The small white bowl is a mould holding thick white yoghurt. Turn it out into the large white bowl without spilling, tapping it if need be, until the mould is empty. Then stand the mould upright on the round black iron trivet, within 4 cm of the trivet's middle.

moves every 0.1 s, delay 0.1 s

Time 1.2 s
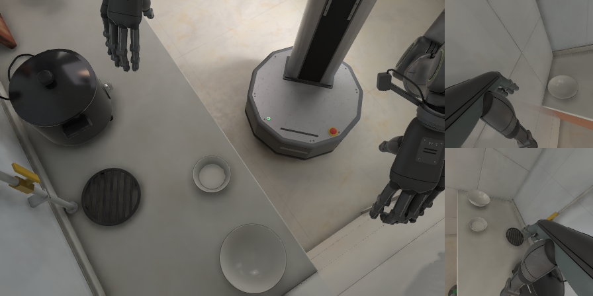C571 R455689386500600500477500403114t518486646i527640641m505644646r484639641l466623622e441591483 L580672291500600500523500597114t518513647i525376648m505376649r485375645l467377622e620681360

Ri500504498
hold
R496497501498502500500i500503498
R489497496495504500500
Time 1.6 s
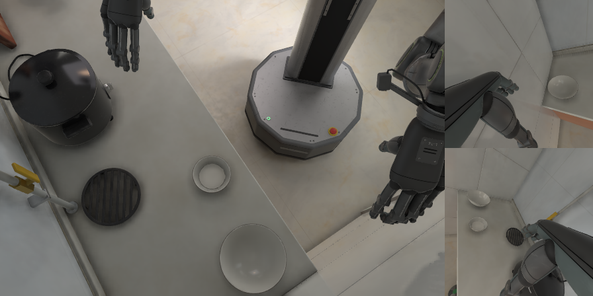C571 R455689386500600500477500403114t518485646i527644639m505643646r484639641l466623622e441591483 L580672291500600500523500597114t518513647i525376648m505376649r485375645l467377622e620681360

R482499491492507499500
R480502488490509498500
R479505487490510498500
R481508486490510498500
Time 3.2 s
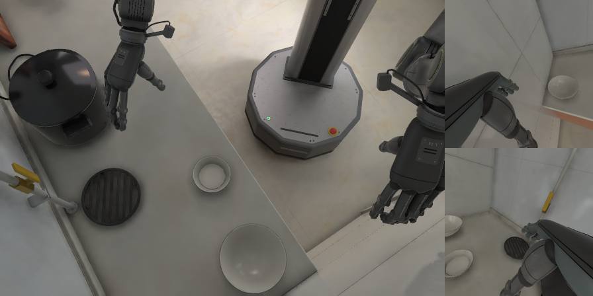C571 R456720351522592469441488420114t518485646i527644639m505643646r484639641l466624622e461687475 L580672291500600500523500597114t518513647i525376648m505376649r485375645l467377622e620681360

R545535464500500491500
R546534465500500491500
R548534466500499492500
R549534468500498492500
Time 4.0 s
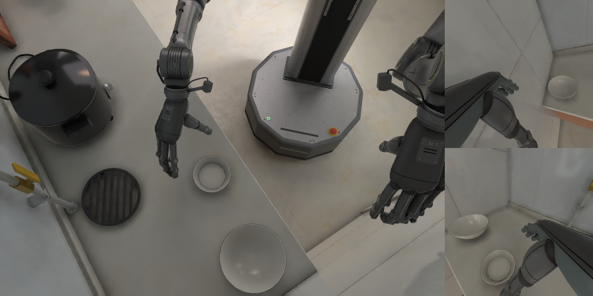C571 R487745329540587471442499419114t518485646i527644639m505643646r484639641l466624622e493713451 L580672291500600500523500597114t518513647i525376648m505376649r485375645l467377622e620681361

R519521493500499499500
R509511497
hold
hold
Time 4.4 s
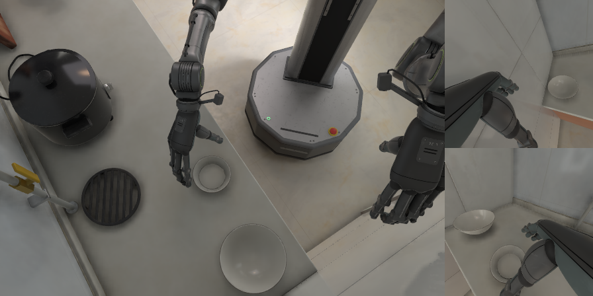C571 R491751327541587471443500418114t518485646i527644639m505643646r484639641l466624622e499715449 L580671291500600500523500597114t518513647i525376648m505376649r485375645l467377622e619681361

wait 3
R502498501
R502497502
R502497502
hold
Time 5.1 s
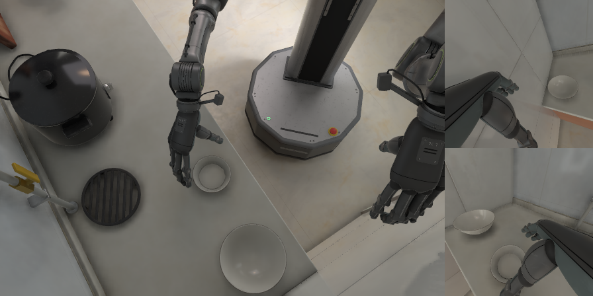C571 R491750327541587471442500418114t518485646i527644639m505643646r484639641l466624622e499715449 L580672291500600500523500597114t518513647i525376648m505376649r485375645l467377622e620681360

hold
hold
R505508498
R509518494
R514529491
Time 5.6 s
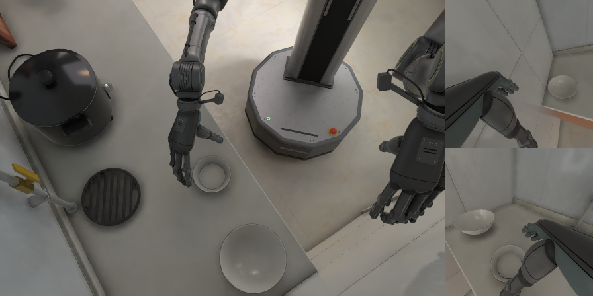C571 R492752327541587471442500418114t518485646i527644639m505643646r484639641l466624622e500716448 L580671291500600500523500597114t518513647i525376648m505376649r485375645l467377622e620681361

R516533489
R515532490
R513528492
R510521494
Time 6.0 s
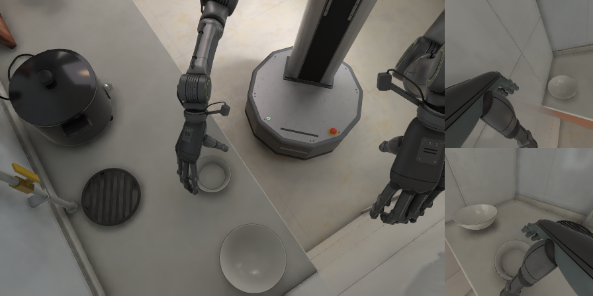C571 R496763323541586471443500418114t518485646i527644639m505643646r484639640l466624622e507718444 L580672291500600500523500597114t518513647i525376648m505376649r485375645l467377622e620681361

R507514496
R505507498
hold
hold
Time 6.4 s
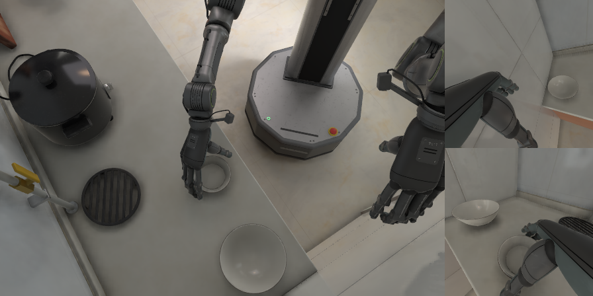C571 R499768322541586471442500418114t518485646i527644639m505643646r484639641l466624622e509719443 L580671291500600500523500597114t518513647i525376648m505376649r485375645l467377622e619681361

hold
Ri499495503m500490503r501492503
Rt499506501i498488506m500487504r501487505
Rt497514503i500488506m499487504r499487505
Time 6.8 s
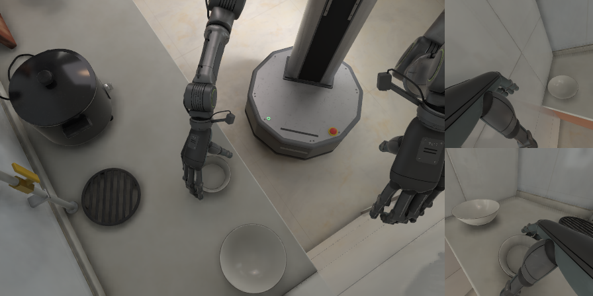C571 R499768321541587471442500418114t518486647i526639642m505635649r485632643l466624622e510719443 L580672291500600500523500597114t518513647i525376648m505376649r485375645l467377622e619681361

Rt496523504i501487505m499486503r498487504
Rt497518503i501487504m500486502r499487503
Ri500487504m500486502r500487502
Rt499511501i500487504m500486501r501487502
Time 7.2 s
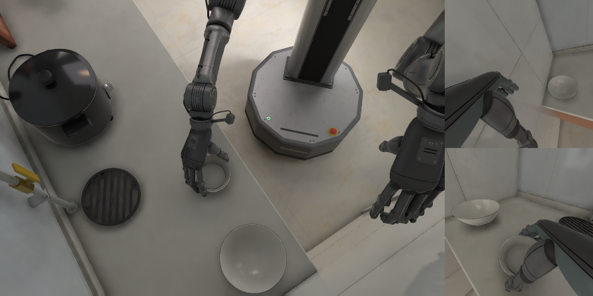C571 R499768321541587471442500418107t514500649i528628646m504621651r483615648l466624622e509719443 L580672291500600500523500597114t518513647i525376648m505376649r485375645l467377622e619681361

Rt500520502i499487504m500486501r501487501
R501499501t499527501i498487503m500486500r501487501
Rt497529502i498489503m501486501r501487501
Rm501487500r501487500
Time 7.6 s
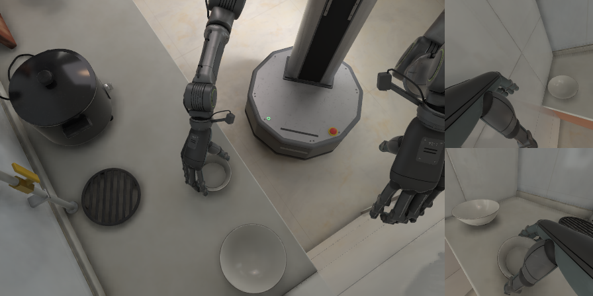C571 R499768322541587471442500418106t514497649i527624648m504617652r483610649l466624622e509719443 L580671291500600500523500597114t518513647i525376648m505376649r485375645l467377622e619681361

Rr502487500
hold
hold
R501493500
R502486499
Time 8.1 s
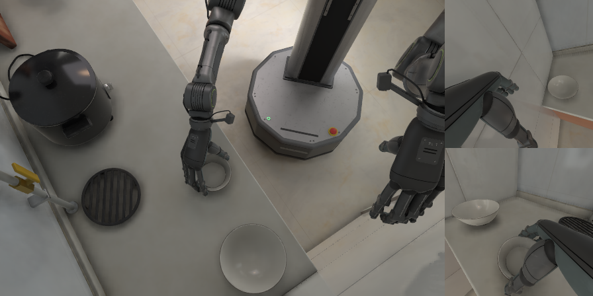C571 R498768321541587471442500418106t513496649i527624648m504617652r483609648l466624622e509719443 L580672291500600500523500597114t518513647i525376648m505376649r485375645l467377622e619681361

R502475496
R504467491
R506461481501499501500
R508459470501498502500
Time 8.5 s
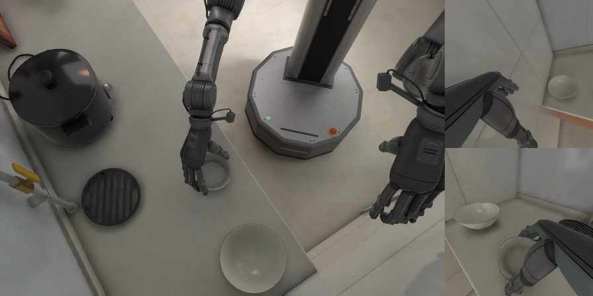C571 R499760320541587471442500418106t512496649i527624648m504617652r483609648l466624622e508718440 L580671291500600500523500597114t518513647i525376648m505376649r485375645l467377622e620681361

R511462458501497503500
R513467450502496503500
R515474444502496504500
R515479441503497506500
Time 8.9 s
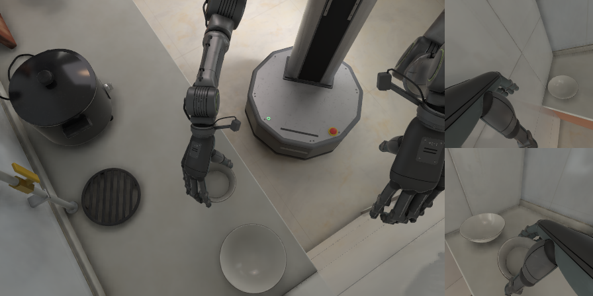C571 R502749305540588474445500416106t512496649i527624648m504617652r483609648l466624622e508713423 L580672291500600500523500597114t518513647i525376648m505376649r485375645l467377622e619681361

R516484440503497508500
R517486439504497510500
R516489439505496513500
R517491441506495516500
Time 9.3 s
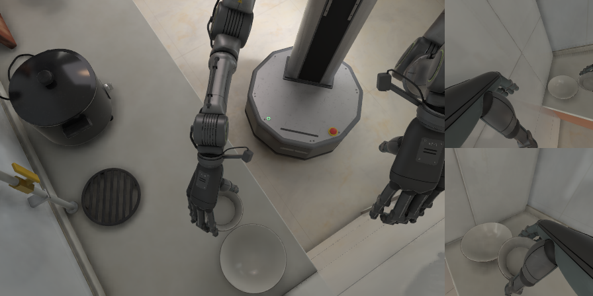C571 R506745285533592480449500414106t512496649i527624648m504617652r483609648l466624622e514702401 L580672291500600500523500597114t518513647i525376648m505376649r485375645l467377622e619681361

R514493450506495518500
R513494461506494518500
R509495475505494517500
R507496486504494515500
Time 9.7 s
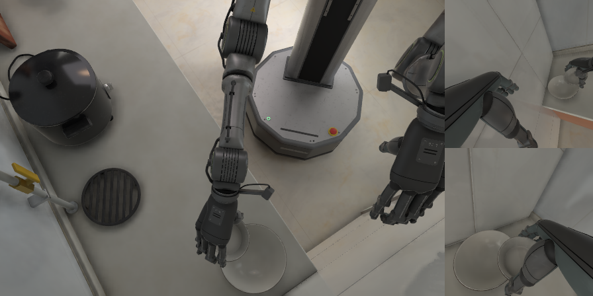C571 R509744268516598489455498411106t512496649i527624648m504617652r483609648l466624622e521689383 L580672291500600500523500597114t518513647i525376648m505376649r485375645l467377622e619681361

R503497494
R502498499
hold
hold
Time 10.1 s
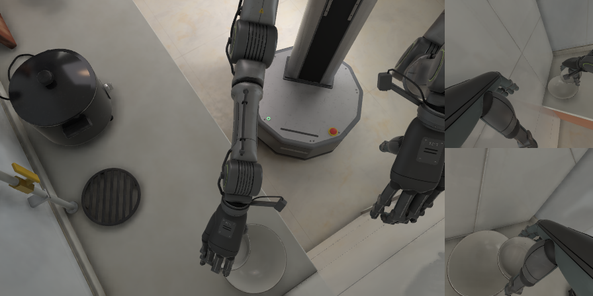C571 R510743266506600493459496409106t512496649i527624648m504617652r483609648l466624622e523686380 L580671291500600500523500597114t518513647i525376648m505376649r485375645l467377622e619681361

hold
hold
R502497500501498505500
R503497498502495510500
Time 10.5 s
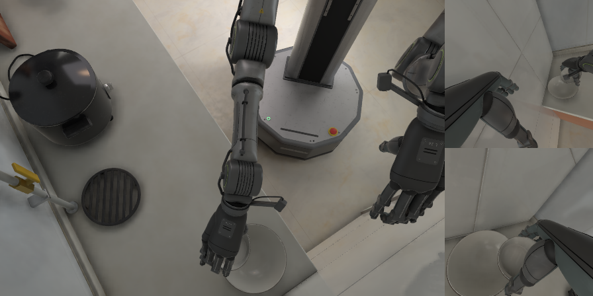C571 R510744266505600493459496409106t512496649i527624648m504617652r483609648l466624622e523686380 L580672291500600500523500597114t518513647i525376648m505376649r485375645l467377622e619681361

R504497496504492516500
R505498496505491519500
R507498496504490521500
R507499496504489521500
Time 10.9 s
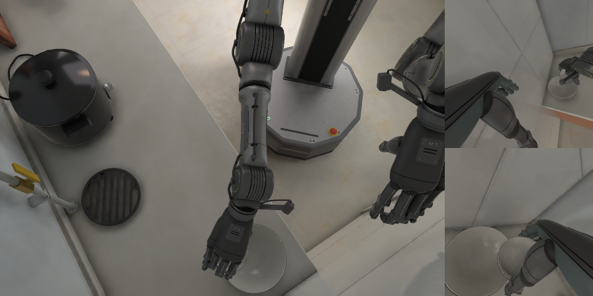C571 R510744264486599498469493405106t512496649i527624648m504617652r483609648l466624622e528683377 L580672291500600500523500597114t518513647i525376648m505376649r485375645l467377622e619681361

R507500497503489522500
R508499496503489522500
R508499497502490522500
R509500498501490521500
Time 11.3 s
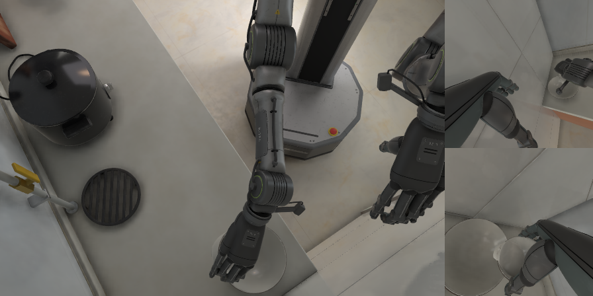C571 R511744262463593498484491402106t512496649i527624648m504617652r483609648l466624622e534681374 L580672291500600500523500597114t518513647i525376648m505376649r485375645l467377622e619681361

R509499499500490521500
R510499499500489522500
R510499500500489522500
R510499500499489522500
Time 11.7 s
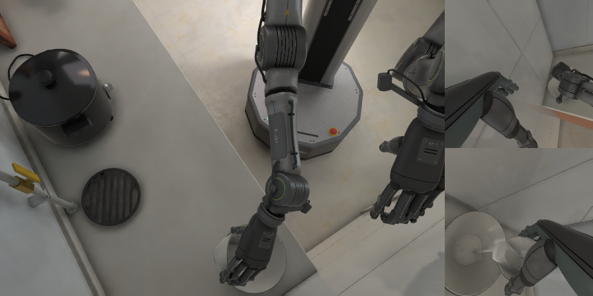C571 R513744261441581493498490401106t512496649i527624648m504617652r483609648l466624622e540682374 L580672291500600500523500597114t518513647i525376648m505376649r485375645l467377622e619681361

R511498501498490521500
R510498502497490521500
R511497502497489521500
R510497503496489522500
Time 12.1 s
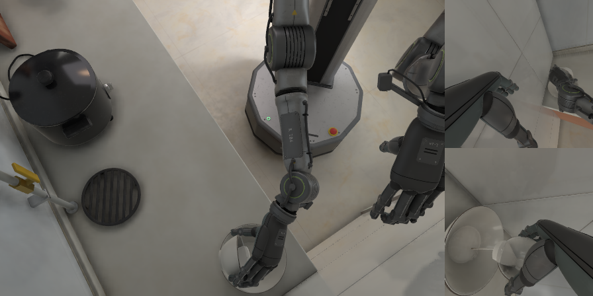C571 R515744260425564483512489401106t512496649i527624648m504617652r483609648l466624622e545685377 L580672291500600500523500597114t518513647i525376648m505376649r485375645l467377622e619681361

R510496503495489522500
R510496504495490521500
R509494505494490521500
R510492505494489521500
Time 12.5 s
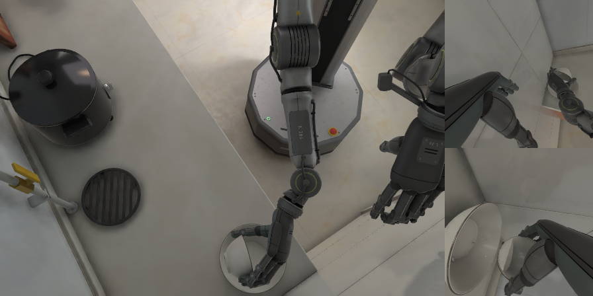C571 R518742259414543471527489404106t512496649i527624648m504617652r483609648l466624622e549688380 L580672291500600500523500597114t518513647i525376648m505376649r485375645l467377622e619681361

R509491506493489521500
R508489506492489521500
R507489507492490520500
R507488507492490520500
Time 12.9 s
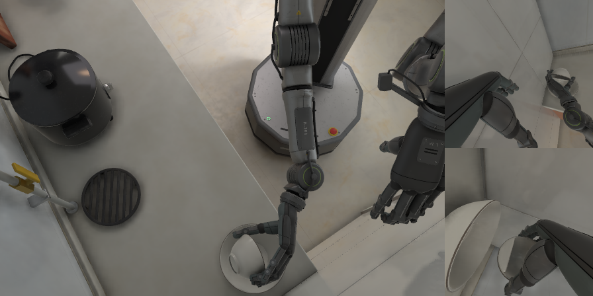C571 R520739260412519457541489410106t512496649i527624648m504617652r483609648l466624622e550693384 L580672291500600500523500597114t518513647i525376648m505376649r485375645l467377622e619681361

R507486507491490519500
R506486507491490519500
R505486506491490517500
R504487506492492515500
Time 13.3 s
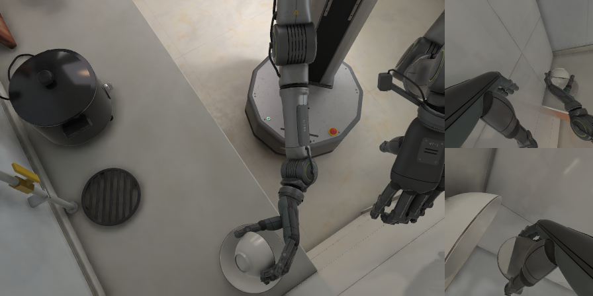C571 R522734261415495447553491416106t512496649i527624648m504617652r483609648l466624622e549696387 L580672291500600500523500597114t518513647i525376648m505376649r485375645l467377622e619681361

R503488505493493511500
R503490504494495509500
R502493504
hold
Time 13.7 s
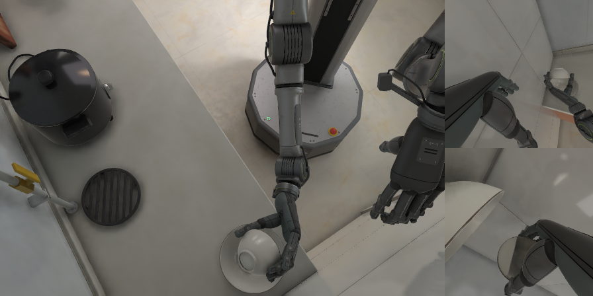C571 R524731261421482442560491420106t512496649i527624648m504617652r483609648l466624622e547696387 L580672291500600500523500597114t518513647i525376648m505376649r485375645l467377622e619681361

hold
hold
hold
hold
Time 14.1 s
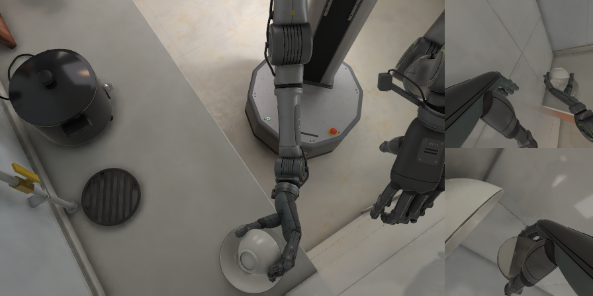C571 R524731261421482442560492421106t512496649i527624648m504617652r483609648l466624622e547696387 L580672291500600500523500597114t518513647i525376648m505376649r485375645l467377622e619681361

hold
hold
hold
hold
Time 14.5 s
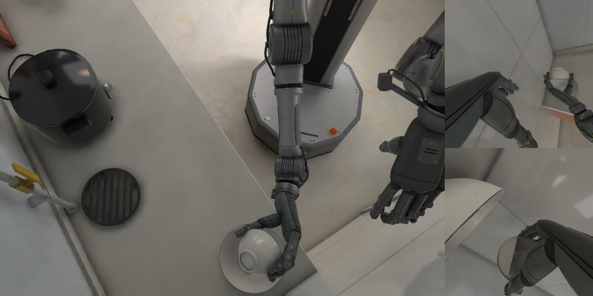C571 R524731261421482442560492421106t512496649i527624648m504617652r483609648l466624622e547696387 L580672291500600500523500597114t518513647i525376648m505376649r485375645l467377622e619681361

hold
hold
hold
hold
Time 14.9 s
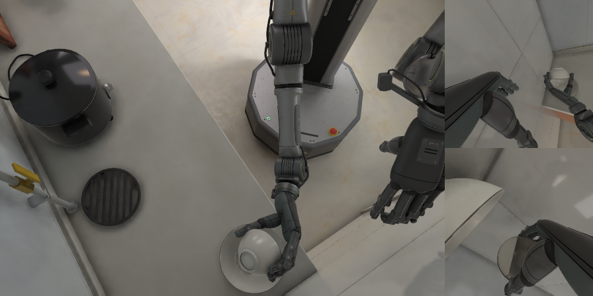C571 R524731261421482442560492421106t512496649i527624648m504617652r483609648l466624622e547696387 L580672291500600500523500597114t518513647i525376648m505376649r485375645l467377622e619681361

hold
hold
hold
R500496504
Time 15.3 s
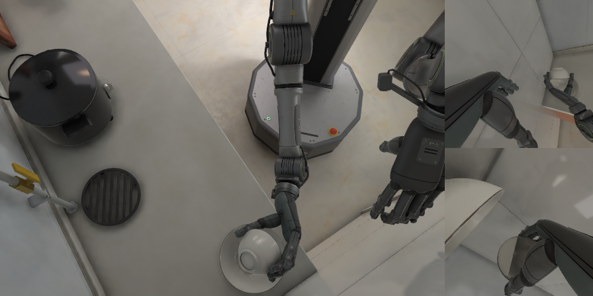C571 R524731261421482442560492421106t512496649i527624648m504617652r483609648l466624622e547696387 L580672291500600500523500597114t518513647i525376648m505376649r485375645l467377622e619681361

R500495505
hold
hold
hold
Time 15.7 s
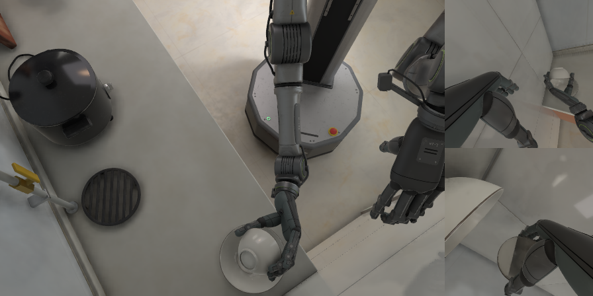C571 R523730262421482442560492420106t512496649i527624648m504617652r483609648l466624622e547698389 L580672291500600500523500597114t518513647i525376648m505376649r485375645l467377622e619681361

hold
hold
hold
hold
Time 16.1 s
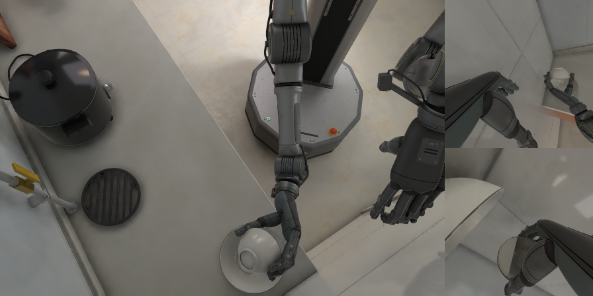C571 R524730262421482442560492421106t512496649i527624648m504617652r483609648l466624622e547698389 L580672291500600500523500597114t518513647i525376648m505376649r485375645l467377622e619681361

hold
hold
hold
hold
